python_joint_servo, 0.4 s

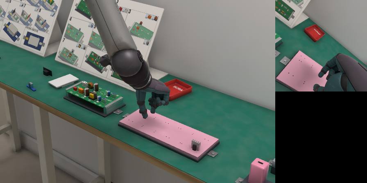R joints -19 66 -16 94 -69 -38 42, 562 146 71, 0 1 -100, 64 77 1, 9, tips 16 30 124, 15 64 125, 6 43 74, -10 40 66, -21 39 59. Torso joints 840. Camera 523 -934 726, 0 88 -48, 100 0 0
arm.servo_j([-0.331, 1.158, -0.285, 1.649, -1.202, -0.655, 0.730])
arm.gripper.move(0.009)
arm.move_thumb(0.016, 0.030, 0.124)
arm.move_index(0.015, 0.064, 0.125)
arm.move_middle(0.006, 0.043, 0.074)
arm.move_ring(-0.010, 0.040, 0.066)
arm.move_little(-0.021, 0.039, 0.059)
torso.move(0.840)

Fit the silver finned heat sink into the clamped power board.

arm.servo_j([-0.182, 1.285, -0.372, 1.311, -1.514, -0.760, 1.034])
arm.move_thumb(0.016, 0.029, 0.124)
arm.move_middle(0.006, 0.044, 0.075)
arm.move_ring(-0.010, 0.040, 0.067)
